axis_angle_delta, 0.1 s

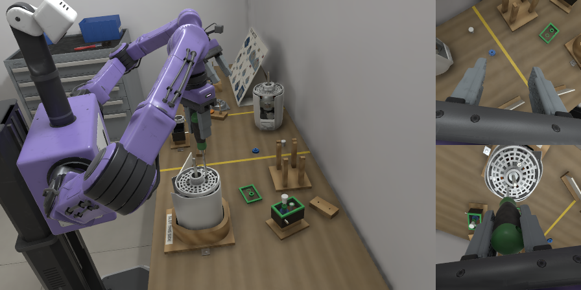R 385 -172 339, 1 1 -100, -47 88 1, 33. L 546 193 316, 34 -47 -82, -81 -58 -1, 58. Base. Camera 268 -883 763, 18 82 -55, 96 -27 -9

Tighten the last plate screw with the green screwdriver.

right position: 0.2 0.0 0.0; rotation: 0.06 0.01 1.00 0.8; gripper: 0.0
left position: 0.1 0.0 -0.1; rotation: 0.34 0.94 -0.07 0.1
base: 0.0 0.0 0.0
